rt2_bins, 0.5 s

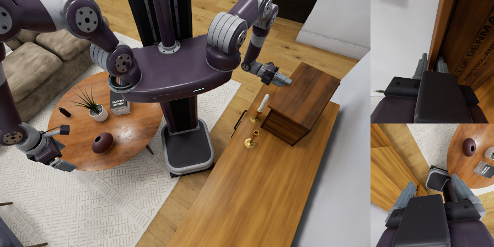R 293 -439 378, 0 -1 -100, -87 -49 1, 94. L 72 562 212, 79 62 -4, -2 -4 -100, 27. Camera 586 0 974, -48 2 -88, 19 98 -9

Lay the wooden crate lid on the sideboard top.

0 128 128 128 128 128 128 0 128 128 128 128 128 128 255
